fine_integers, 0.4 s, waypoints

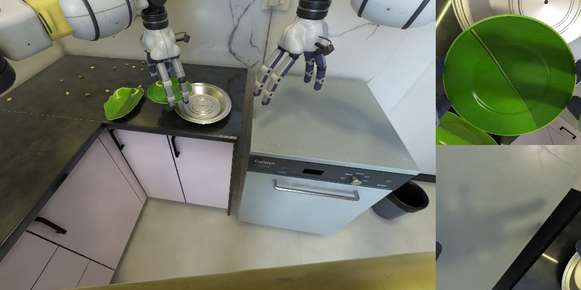R 773 -330 1011, 0 0 -100, -31 95 0, 202, tips 29 -117 235, 29 117 235, -29 116 235, -29 -116 235. L 896 133 958, -1 0 -100, -91 -42 0, 176, tips 30 103 235, 29 -99 235, -29 -98 235, -29 102 235. Camera 149 -7 1427, 66 -6 -75, -9 -100 0
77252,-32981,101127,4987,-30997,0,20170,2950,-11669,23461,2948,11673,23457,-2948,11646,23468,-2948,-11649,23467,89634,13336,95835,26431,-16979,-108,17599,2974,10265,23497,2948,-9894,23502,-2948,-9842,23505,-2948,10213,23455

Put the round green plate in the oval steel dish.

77244,-32949,101141,4998,-31022,-9,20170,2950,-11659,23465,2948,11634,23473,-2948,11634,23473,-2948,-11634,23473,89160,3962,95308,25566,-18283,-91,16123,2949,9397,23654,2948,-8386,23771,-2948,-8336,23771,-2948,8622,23757
